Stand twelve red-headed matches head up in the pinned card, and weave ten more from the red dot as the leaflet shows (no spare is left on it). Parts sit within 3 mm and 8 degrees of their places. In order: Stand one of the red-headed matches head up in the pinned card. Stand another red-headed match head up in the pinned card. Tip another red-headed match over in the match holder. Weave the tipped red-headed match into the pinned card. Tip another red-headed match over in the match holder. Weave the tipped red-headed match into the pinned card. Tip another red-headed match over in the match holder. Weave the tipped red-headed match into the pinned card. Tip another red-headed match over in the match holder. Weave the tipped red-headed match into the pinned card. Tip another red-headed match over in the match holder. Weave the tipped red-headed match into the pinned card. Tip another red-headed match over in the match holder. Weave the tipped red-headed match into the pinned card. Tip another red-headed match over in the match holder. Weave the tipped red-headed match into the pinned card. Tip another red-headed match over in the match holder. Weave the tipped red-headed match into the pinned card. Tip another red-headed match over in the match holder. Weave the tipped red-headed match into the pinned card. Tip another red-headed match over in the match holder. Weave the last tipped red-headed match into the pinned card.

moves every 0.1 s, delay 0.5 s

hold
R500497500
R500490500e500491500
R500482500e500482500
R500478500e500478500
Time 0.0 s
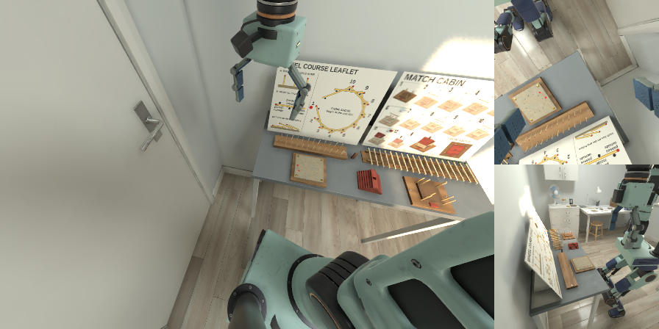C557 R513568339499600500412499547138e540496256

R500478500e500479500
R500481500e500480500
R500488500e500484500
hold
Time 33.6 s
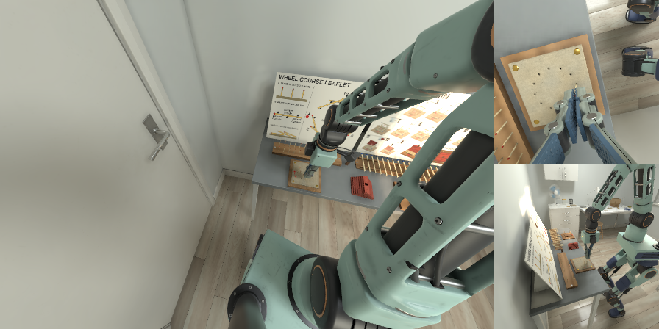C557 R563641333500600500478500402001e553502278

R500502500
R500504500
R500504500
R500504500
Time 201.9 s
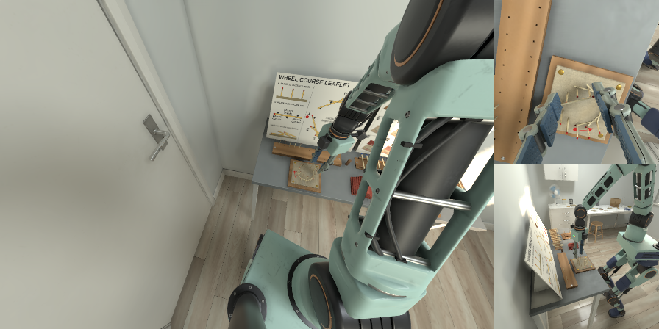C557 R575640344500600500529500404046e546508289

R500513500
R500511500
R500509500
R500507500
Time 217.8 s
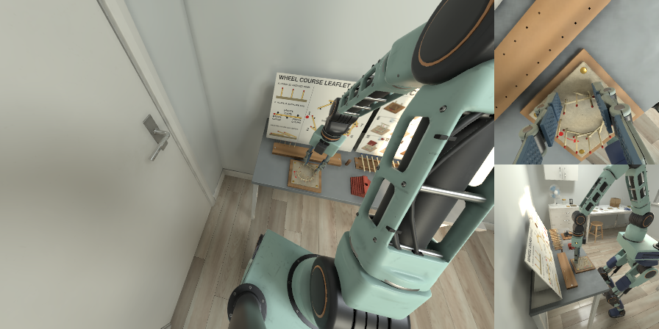C557 R572648348500600500573500432046e557511293

hold
R500500500500500500510
R500500500500500500507
hold
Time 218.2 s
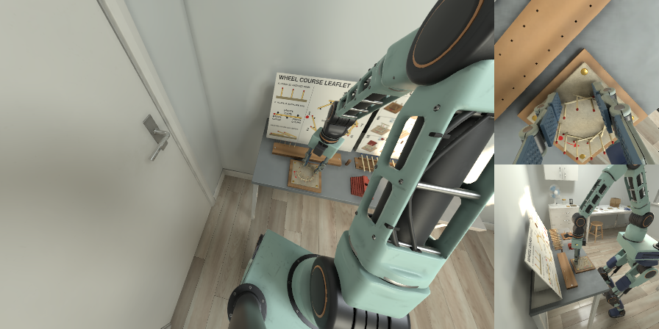C557 R572650348500600500573500432046e557512294

hold
hold
hold
R500497500
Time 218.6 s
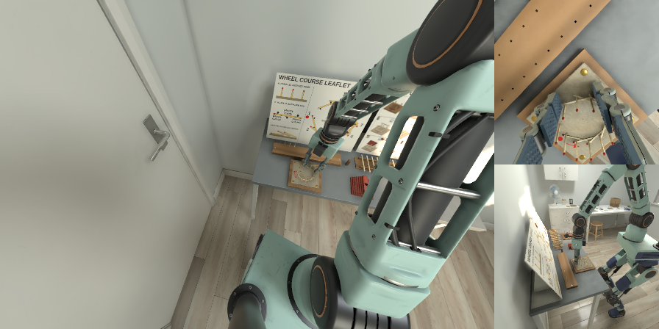C557 R572650348500600500573500432048e557512294

R500491500
R500484500
R500479500
R500479500
R500483500
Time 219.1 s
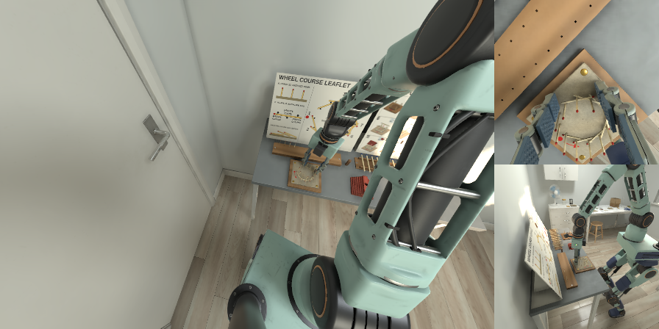C557 R572649348500600500573500432053e557512294

R500489501
hold
R500500500
hold
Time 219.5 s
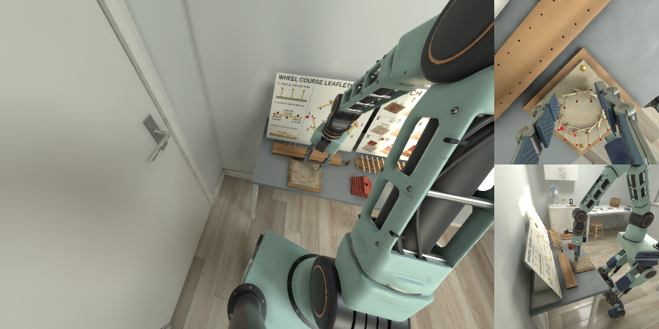C557 R572641348500600500573500432053e556508289

hold
R500493504501505503460
R499487509501511508460
R496489518501519515460
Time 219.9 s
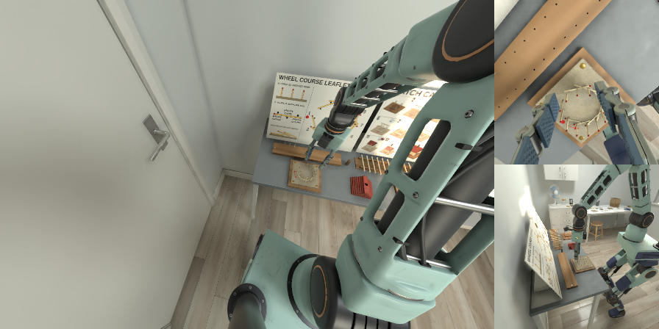C557 R572638348500600500574500432053e556507287

R494495527501526520500e521512514
R493501530498530524500e526519520
R493504530496532526500e531525522
R492506530493532528500e534529523
R491507530491530528500e534533524
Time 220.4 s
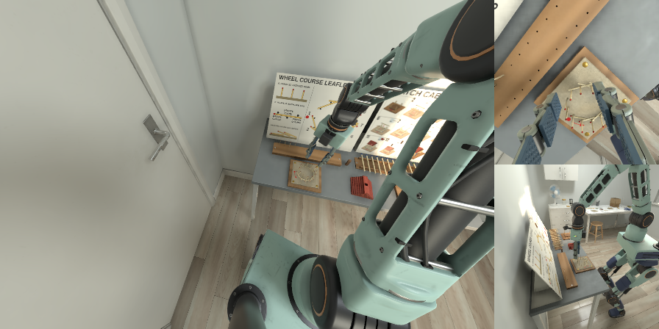C557 R572635351492600501565506424037e560508287

R489511532490526526500
R489515530490521523500
R492519519494513515500
R496522509497506507500
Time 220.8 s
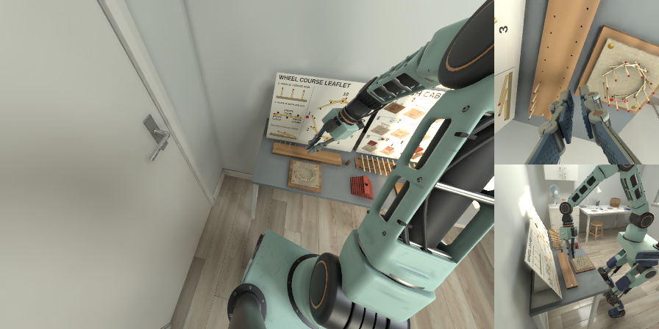C557 R569635362463593507526518405012e568514294

R498518502
R499513500
R500507500501501500500
R500504500
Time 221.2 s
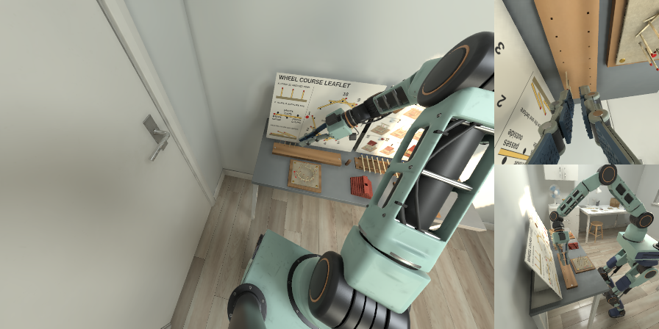C557 R564640377433573514481502402012e583534306

hold
hold
hold
R500500500500500500488
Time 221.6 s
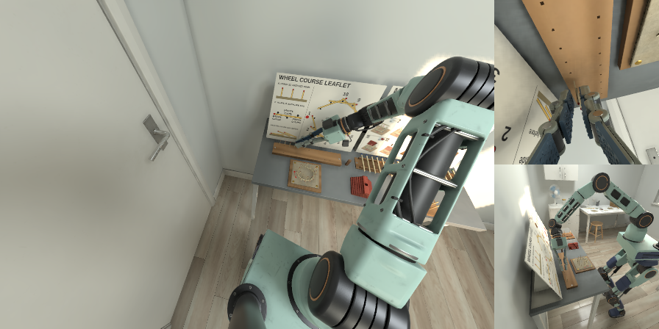C557 R564647378431571515478500402012e585538309

hold
hold
hold
hold
hold
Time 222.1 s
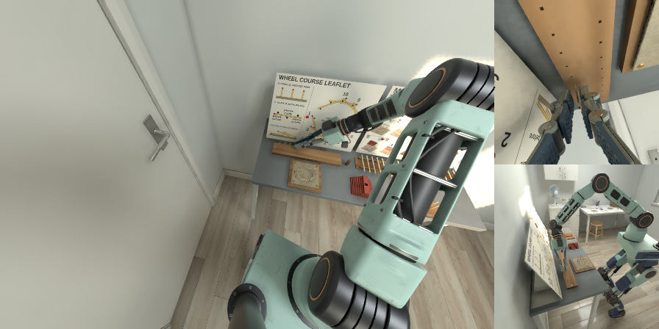C557 R564647378431570516478500403012e585538309

hold
hold
R500491500
R499481499499500498500
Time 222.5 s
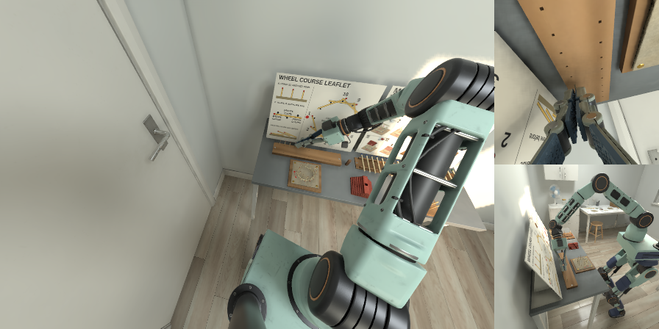C557 R564647378431570516478500403001e585538309

R494471498494501491500
R486466498489503483500
R474474496484504474500
R465485494481506467500
R459491494481507462500e431485499
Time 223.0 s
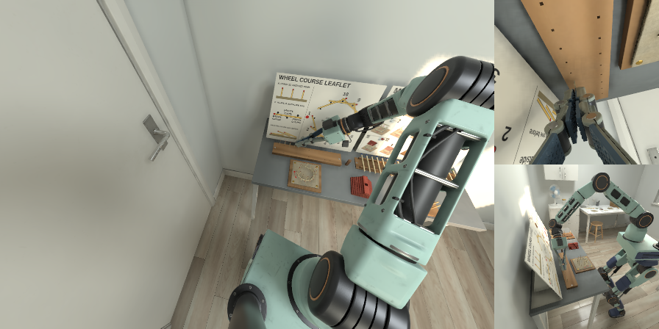C557 R564643378432571516477500403001e583535307

R459494495482507461500e439502507
R464503497484508461500e433522519
R466513498485508460500
R473524499487507461500
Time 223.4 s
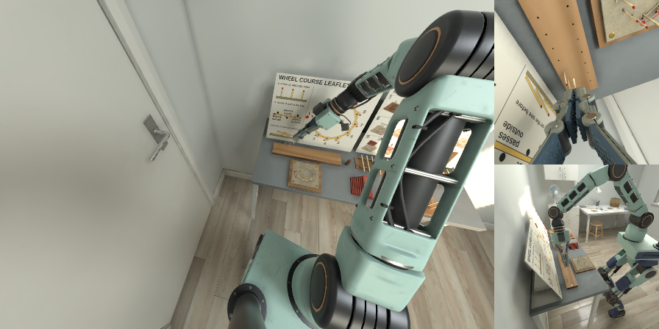C557 R555633376455589504471490405001e567523305

R483532501490506465500
R491533501493504475500
R495530500496502485500
R499522499499501493500
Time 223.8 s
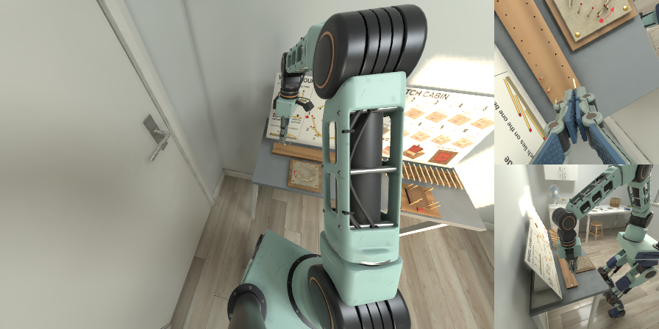C557 R537634373518596477451488414001e529528310

R500514500
R500507500
R500504500
R500502500
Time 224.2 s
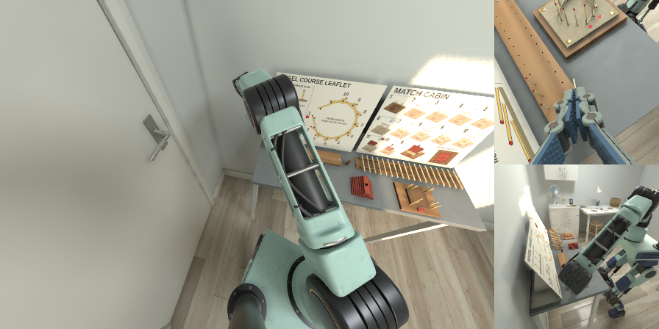C557 R532647373550579464443499418001e512554320

hold
hold
R500500500499500500510
R500500500499500500506
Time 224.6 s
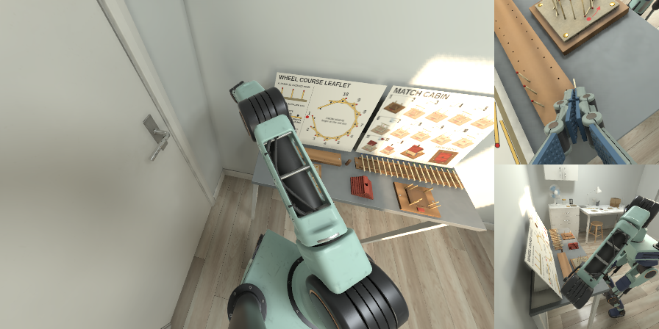C557 R532651373551578464442500418001e511558321

R500501500500500500500
hold
hold
hold
hold
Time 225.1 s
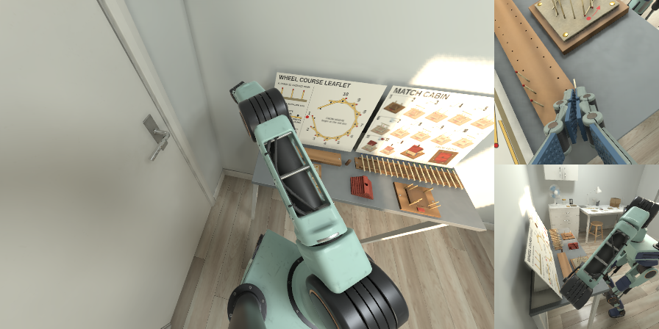C557 R532651373551578463442500418011e512558321

hold
R500498500
R499492499
R499489498
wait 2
R500500500
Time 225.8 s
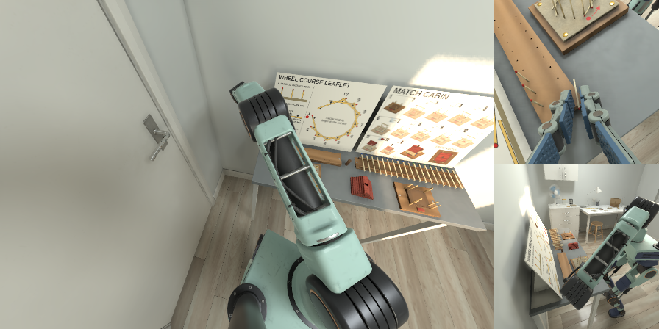C557 R532651373551578464442500418012e511558321

hold
R500499500502502500540
R500497499507507500540
R501495498513514500540
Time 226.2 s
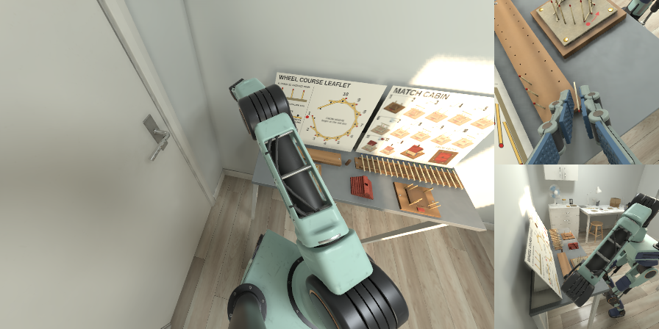C557 R531648373551578464443500418012e511556320

R501494497519522501500
R501494497522528502500
R502494497524532503500
R503495497523534504500
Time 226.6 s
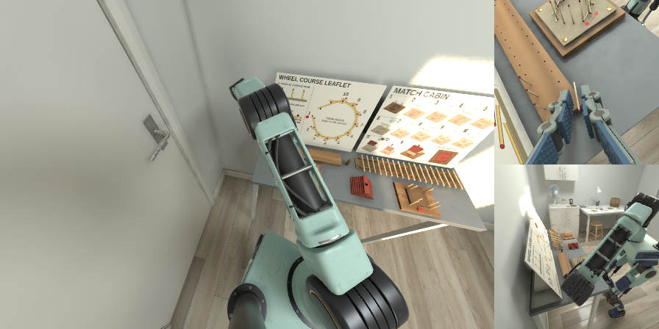C557 R531648372550579465439504421023e512553319

R504496497521536505500e506470481
R504499498519536507500e506475483
R504503498518537508500
R503505498515536508500
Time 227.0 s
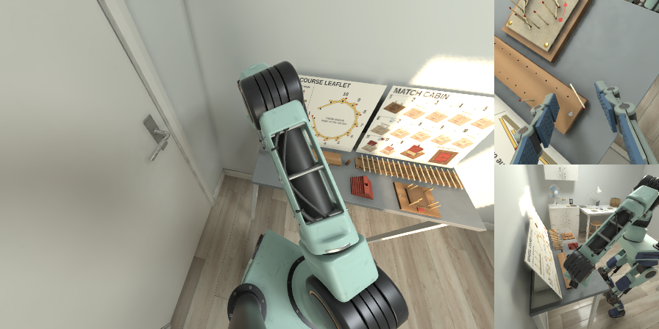C557 R532645371536590475413522456054e514539313

R502506499512533509500
R501507499509528509500
R501509499506520506500
R500511500504511504500
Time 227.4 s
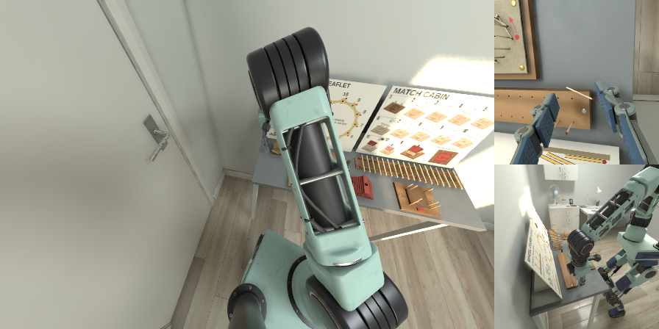C557 R534645370516598489403518516054e517527305

R500511500501504502500
R500509500
R499505499500500500500
R499502500
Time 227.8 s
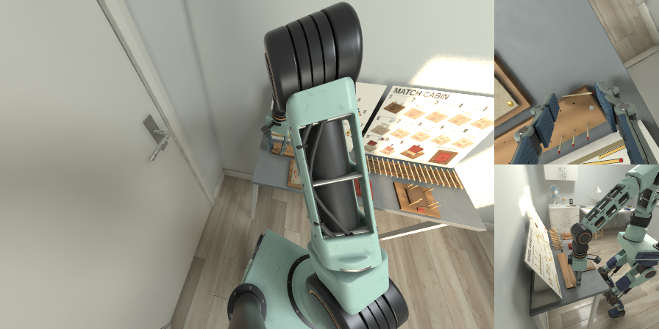C557 R534648370502600499418502557054e521523303

R500501500
hold
hold
hold
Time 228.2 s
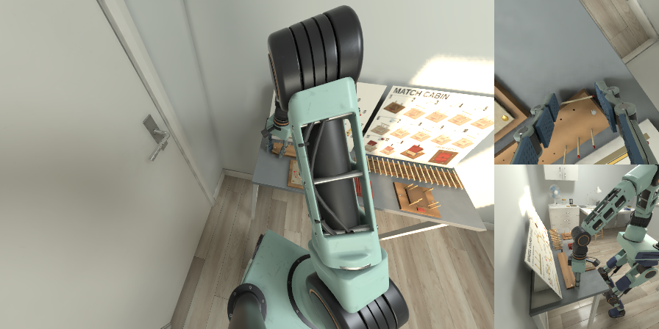C557 R534652370500600500420500560054e522524304

R500499500
hold
R500499500
hold
hold
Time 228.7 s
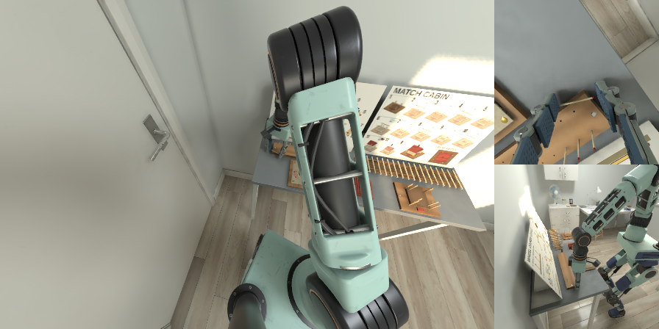C557 R534652370500600500420500560054e522524304

R500500500500500500488
hold
hold
hold
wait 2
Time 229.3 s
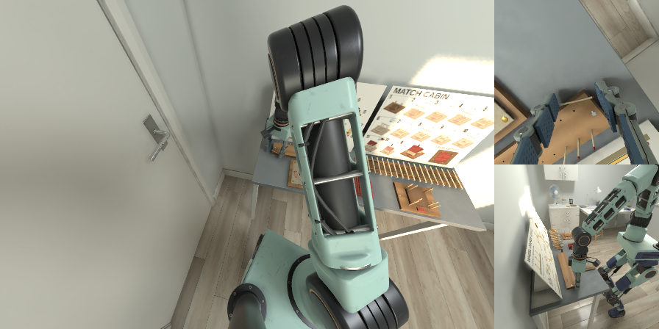C557 R534652370500600500420500560054e522524304

R500491500500502500500
R499481500500507500500
R499472500500521500500
R500469501500536500500
R506474497500545500500
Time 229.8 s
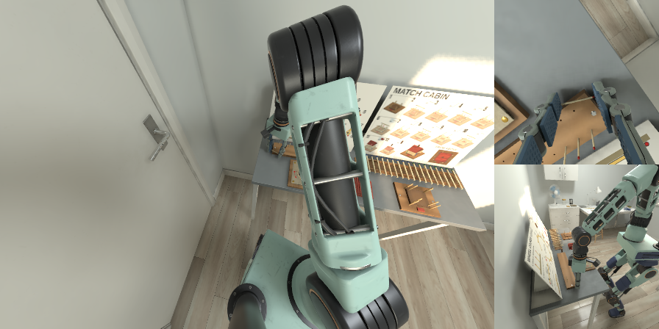C557 R534652370500600500420500560046e522524304

R513483493500548500500e489496490
R518492490500548500500e489499494
R519498488500548500500
R520500488500549500500
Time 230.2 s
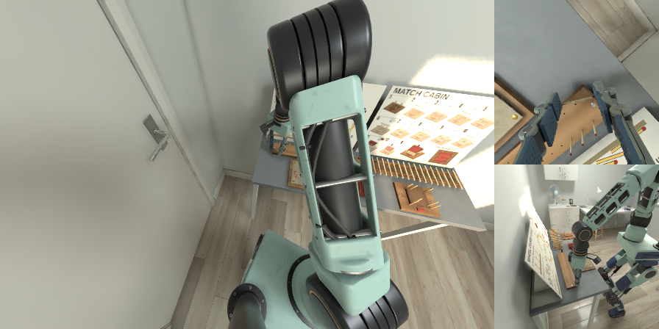C557 R534644370500600500430500572046e521521301

R521500489500548500500
R521500489500547499500
R522500488500548499500
R523500487500549500500e491507502
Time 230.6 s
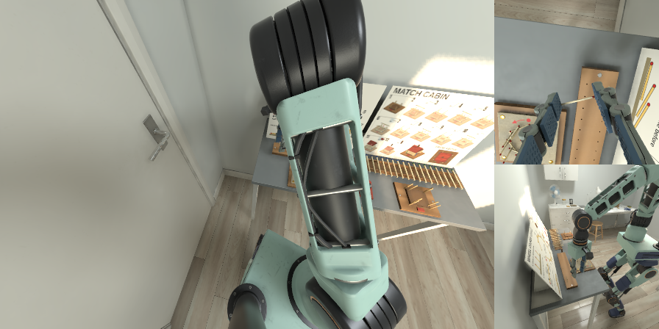C557 R540636367500600500503500600046e516519296

R524500487500548500500
R524500486500545500500
R524501485500540499500
R523503485500534499500
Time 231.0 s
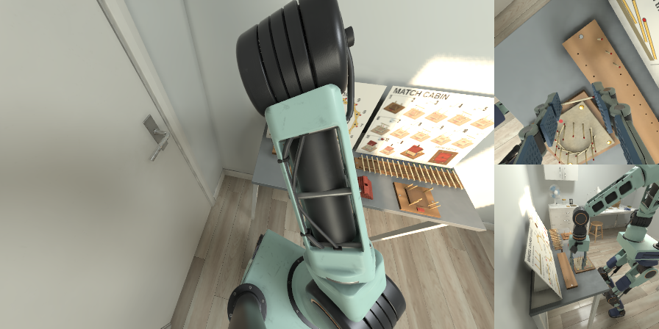C557 R548636362500600500563500578046e514520296

R520504487500525500500
R514506491500513500500
R507507494
R502506498
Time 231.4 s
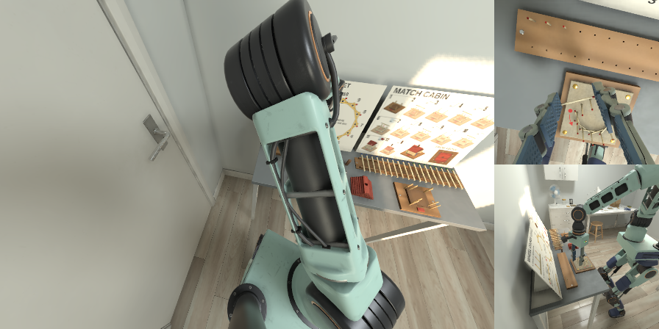C557 R559636357500600500599500517046e511522297

R500503500
hold
hold
R500502500
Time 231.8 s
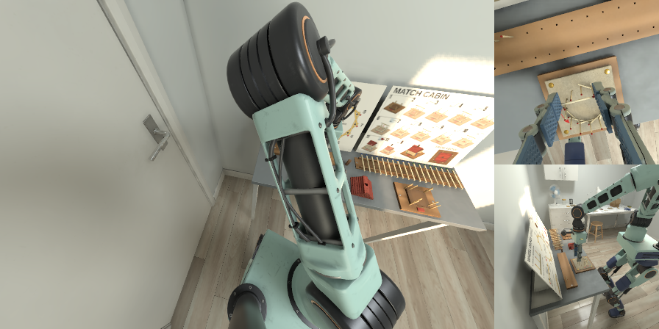C557 R567638351499600500598501478046e512523299

R501503500
R501506500
R500508500
R500511500
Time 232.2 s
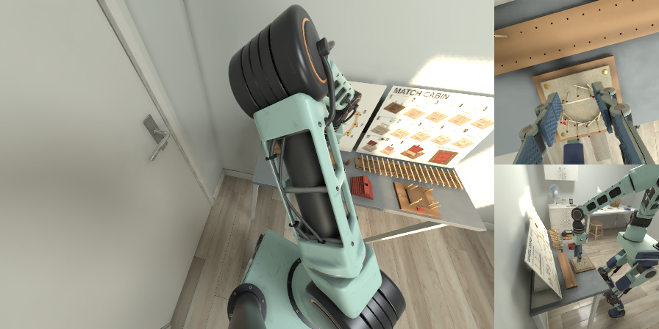C557 R568639351500600500598500478046e512524300

R501513500
R500514500
R500512500
R500510499e497507505
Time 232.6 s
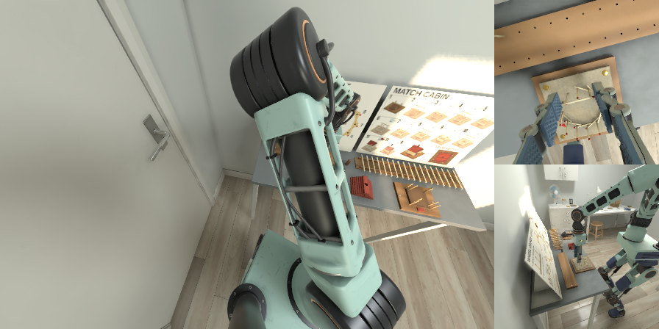C557 R568642351500600500598500478046e512525301

R500508500e497507505
R500505500e500503503
R500503500e501501501
hold
